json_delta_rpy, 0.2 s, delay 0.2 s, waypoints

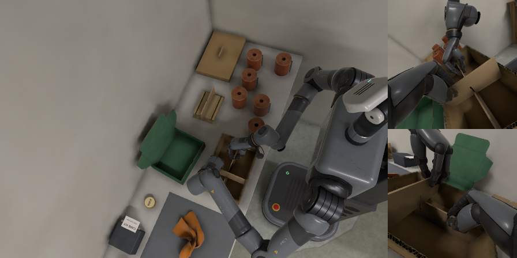R 428 69 72, 6 37 -93, 99 7 10, 0, tips 17 39 123, 24 53 125, 6 52 124, -14 43 56. L 467 164 130, -1 -10 -100, 4 99 -10, 0, tips 17 -39 123, 24 -53 125, 6 -54 124, -14 -43 56. Base. Camera 256 445 1468, 27 -29 -92, -91 -39 -14

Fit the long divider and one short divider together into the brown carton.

{"right": {"position": {"x": 1.0, "y": 0.1, "z": -1.1}, "rotation": {"roll": 0.3, "pitch": -0.1, "yaw": -0.3}, "thumb": {"thumb_x": 4.1, "thumb_y": 30.1, "thumb_z": -15.0}, "index": {"index_x": -2.0, "index_y": -19.0, "index_z": -9.0}, "middle": {"middle_x": 0.0, "middle_y": -14.9, "middle_z": -8.9}, "ring": {"ring_x": 0.1, "ring_y": 0.0, "ring_z": -0.1}}, "left": {"position": {"x": 1.0, "y": 0.8, "z": -38.2}, "rotation": {"roll": 0.2, "pitch": -3.6, "yaw": 0.1}, "thumb": {"thumb_x": 5.4, "thumb_y": -31.2, "thumb_z": -16.0}, "index": {"index_x": -1.9, "index_y": 22.4, "index_z": -11.1}, "middle": {"middle_x": 0.0, "middle_y": 12.4, "middle_z": -6.7}, "ring": {"ring_x": 0.1, "ring_y": 0.0, "ring_z": -0.1}}, "base": {"forward": 0.1, "left": 0.0, "turn_left": -0.1}}
